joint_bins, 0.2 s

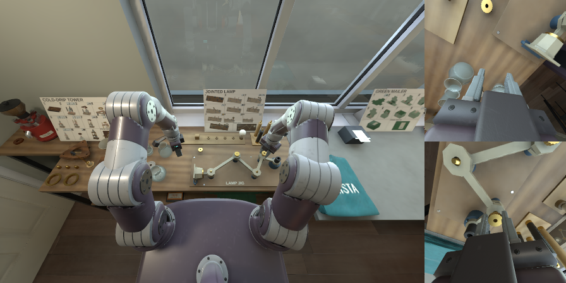R joints 17 28 40 82 0 30 -147, 444 -308 110, 0 0 -100, 77 64 0, 28. L joints 0 22 33 95 0 30 -69, 436 189 150, -1 0 -100, -93 -36 1, 44. Torso joints 789. Base. Head 0 54. Camera 16 -1 825, 58 0 -81, 0 -100 0

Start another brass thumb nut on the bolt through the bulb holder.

128 130 129 127 128 126 128 0 128 128 128 128 128 128 128 121 128 128 128 128 128 128
